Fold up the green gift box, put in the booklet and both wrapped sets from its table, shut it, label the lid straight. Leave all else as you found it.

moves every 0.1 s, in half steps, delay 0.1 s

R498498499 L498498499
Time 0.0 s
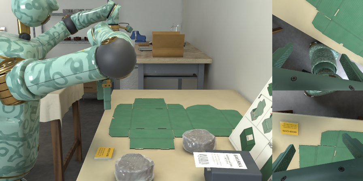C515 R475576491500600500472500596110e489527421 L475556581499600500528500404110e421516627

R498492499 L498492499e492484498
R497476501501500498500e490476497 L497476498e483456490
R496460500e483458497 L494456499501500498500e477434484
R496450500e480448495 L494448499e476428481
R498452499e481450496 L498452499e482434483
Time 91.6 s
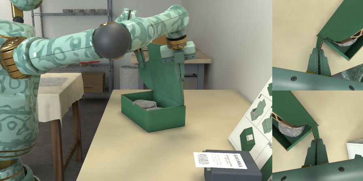C515 R540562509518595524598484488002e485519441 L509562579530595497441516420002e439546613

R473504507513586510500 L489504472484416495500e502482501
R475502511513584510500 L493504473486416496500e506474494
R480502514511580509500 L497504473486420496500e508470486
R482502515511578509500 L500504477487424495500e510470483
R485504514513570505500 L500504477488432493500e508476482
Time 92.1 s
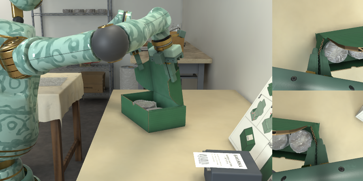C515 R534562513530594518564494423002e485520439 L507562572533594509513505401002e440540612

R483508509515558498500 L498508480492444486500
R475520495518536478500 L482520483504468470500
R467534481520512458500 L467534485518490455500
R464544474519500453500 L459544487526502448500e481556535
R468544476515496460500 L461544491524506451500
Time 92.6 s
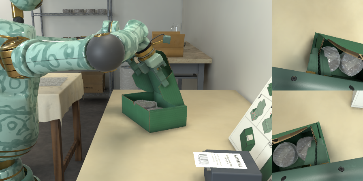C515 R527567513555581523537501407002e482525433 L503567566554581525542499409002e440540613

R481530484509498477500 L474532496516504470500
R493512491 L488514500503500490500
R503502495499504502500
R503500495
hold
L500500500500500500500
hold
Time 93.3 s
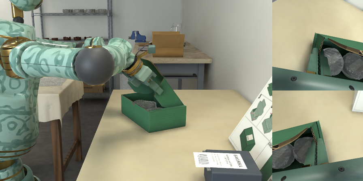C515 R523572511566570529540500409002e477531424 L499572565569566530540501408002e438548616

hold
hold
L500500500500500500500
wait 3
L500500500500500500518
hold
hold
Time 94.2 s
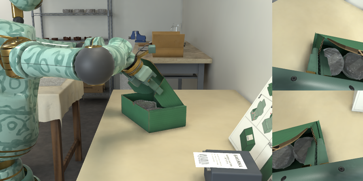C515 R523572511565570529540500408002e477531424 L499572565569566531540502408004e438547615

hold
L498496499500500500508
L480482498501506503500
L453456493505516503505
L444440500520536505500
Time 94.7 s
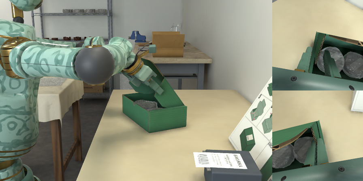C515 R523572511565570528539500408002e477531424 L498570565569566530538502408028e438547616

L452438514538560506506
L462442522546574509500e465504559
L468444518546576509504e465512556
L481446496546576509500e480508530
L500452468544570508503
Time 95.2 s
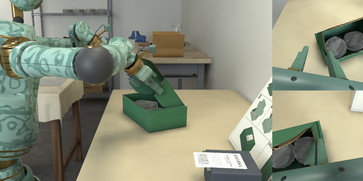C515 R523572511565570528539500408002e477531424 L486555567576564511486532406043e431543629

L522458436541566506500
L537464415536562505504
L544466403536560505500e543492423
L546466399536560505494e542488413
L545488420526544504500e530502425
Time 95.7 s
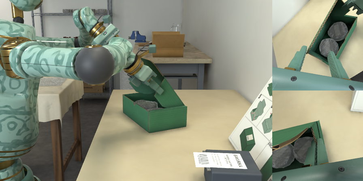C515 R523572511565570527539500408002e477531424 L492544551572569490437557448050e438541618

L547522456512522500486
L542538483
L534534494499500497482
L519520495
L508510498498500499488
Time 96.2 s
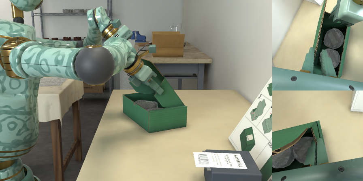C515 R523572511565570528539500408002e477531424 L503548539568572484427561469012e442545606

hold
L497506498499500502500
hold
hold
R500500500500500500500
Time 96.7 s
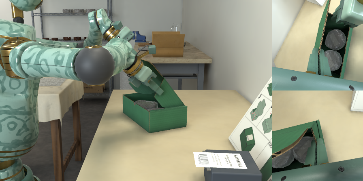C515 R523572511566570528539500408002e477532424 L504549539569570484429563469002e442546605

hold
R500498500 L498506499
hold
R500498500499500502518
hold
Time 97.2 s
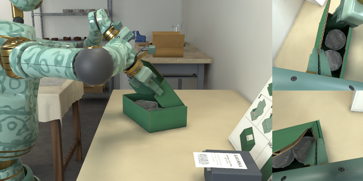C515 R523572511566570528539500408004e476532424 L504549539569570484429563469002e442546606

hold
hold
R498496499500500500510
R485478477498500503500
R476458451494498510510
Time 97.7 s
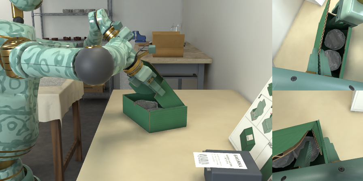C515 R522572510565571527539500408030e477531424 L504549539569571484428562469002e442546605

R496466421491498520500
R530492406487500530521 L500504500500500500500
R561520436485500537500 L496510500508500482500
R577538483483500544521 L490518497519500460500
R588546512480500546500 L488522497523498449500
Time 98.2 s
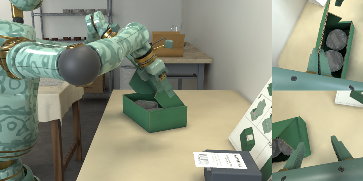C515 R529569492546587520540500408076e469530417 L503550539575564487435570472002e442548606

R588548517480500546515 L489524498524500447500
R586548520482502543500 L490524497525500445500
R582550526483502536503 L492524498524500444500
R578554537488500523500 L494524499524500444500e489516514
R570558551494500510500 L496524500524500444500e493508512
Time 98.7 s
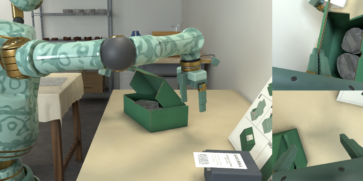C515 R551582497509600504539501408100e489527446 L500556537597523496477597490002e438558609

R540546566 L499522502525500445500e496506507
R506530580 L501522503525500445500e498508499
R478516592 L501522503524498444500e501508491
R463508599 L502522504522498448511
R454502601 L505526503512500472500
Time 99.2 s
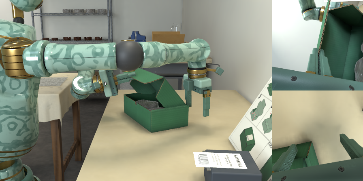C515 R556592517506600503539500408100e495532471 L501562538596473496527596512002e437560610

R453500600500500500500 L505534503498500503513
R455502596 L502540504485500533500
R454502589 L501538503477500554509e492510509
R454500554 L499534502474498564500e494504510
R457500518 L495528497472500567503e496504507
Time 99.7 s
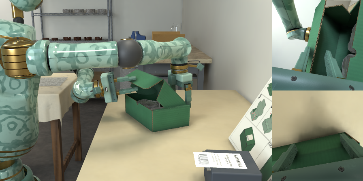C515 R545592541507600502539499408101e494533485 L501570538600491497509600504034e436563610

R470500499 L494524494470500566500e497502505
R485500498 L491518495470500566500e500498500
L488516493471500564500e504494498
L483514493474502559500
L485518494478502552500
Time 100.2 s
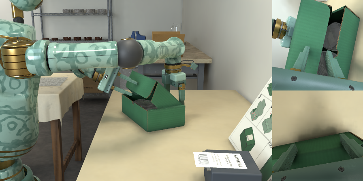C515 R540592542507600503539500408100e494532482 L499575537589546493454586479038e435563611

L487524495482500543500
L485530494486500531500
L485536494491500523505
L485542494493500517500
R495494497499500502490 L485544494496500511500
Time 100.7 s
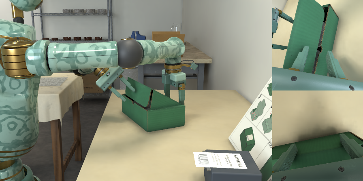C515 R540592542507600503539500408100e494532482 L494583535571569485430565470042e435564610

R496460491 L490530494499500506500
R498418480500500500480 L497512498
R477402461
R450414440501498503490
R423446429
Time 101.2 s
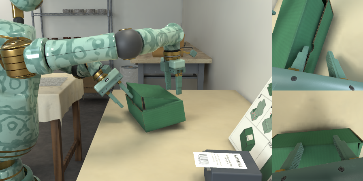C515 R537577537508600503538500408060e494525477 L492588534568571484428562469042e434567610

R412478429499500502500
R422518447
R443548466e493520449 L497498501
R466556482 L480494495
R483548490 L459486490
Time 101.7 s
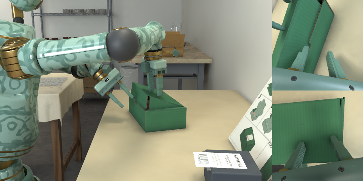C515 R519578524507600503539500408060e491523455 L492588534568571484428562469042e434567610

R490546494 L450460494
R496548495 L455440506
R498534499 L473452507
R498514499 L491480504
L498496499
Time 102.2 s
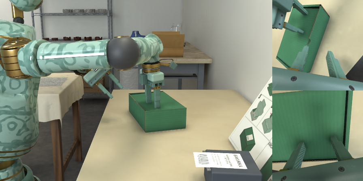C515 R517588523507600503539500408060e492528454 L482578534568571484428562469042e436563611

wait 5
L499498497
hold
hold
hold
R499464497 L485484529500500507500
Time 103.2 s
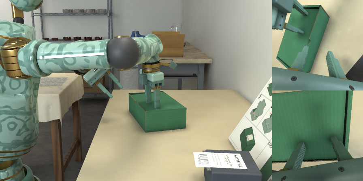C515 R517588523507600502539499408060e492528454 L482578534568571484428562469042e436563610

R503426495504504500495 L472472560504500514500
R518418485519516500500 L460474583508498518500
R536440470535528500486 L453488595508498521503
R558464453551540500500 L451496599509500524500
R572478445561550499490 L450496600508500526500e449466582
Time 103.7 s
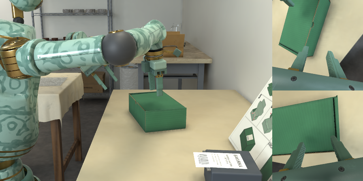C515 R521574520508599515529512405051e489525446 L475573550559579487421554471042e432555624

R578488439566554499500 L449496602508498526500e443468578
R579494437564554498500 L448494604508498526505e437468574
R581506438562552497500 L449496602508500526500e433468570
R581514438559550498500 L449496602509500524500e427468564
R582518437559548498500 L449494602509500524500e424470557
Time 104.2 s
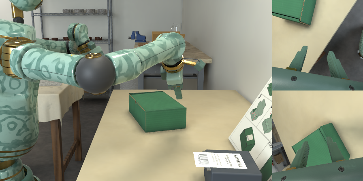C515 R541572505527577557487562423041e475537423 L462572576541591493411538474047e417547644

R576518438555544498500 L448494604510498527500e423472552
R549512460534530497500 L448494604510498527500
R519504483 L448494604509500524503
L448494604509500524500
L450492596507498523500
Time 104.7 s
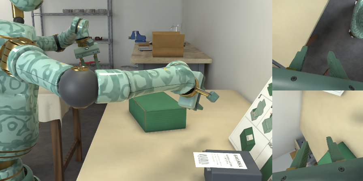C515 R556576493548553570470585456041e468542416 L449571603521598500405520476047e396540657

L469494561505498515500
L487498525503500506500
hold
hold
hold
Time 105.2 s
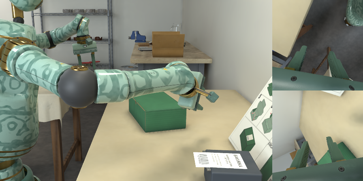C515 R555576493548553570470585456041e468542416 L443570617510599504403511476050e386537661

hold
B500499496
B500498485
B501496469
B502493454
B502491442
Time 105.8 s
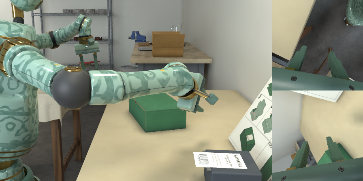C515 R554576484551553567468585457041e464542411 L447570613510599504403511481050e393537659

B501490434
B501490430
B502490430
B502491434
B502492443
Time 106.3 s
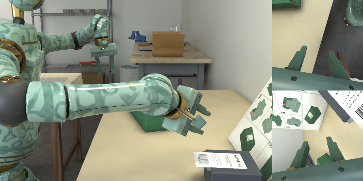C515 R544576436566553554459585466041e439542386 L470570586511599501401511504050e428537645

B501493454
B501495469
L497500501 B500498486
R501498503500500500500
hold
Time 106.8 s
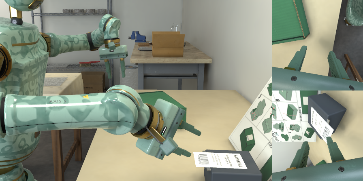C515 R532576408573553544455585472041e420542375 L480570568511599500402510518050e447537632

hold
hold
R496512502509500485495
R494524503520500470500
R492534498523502465495
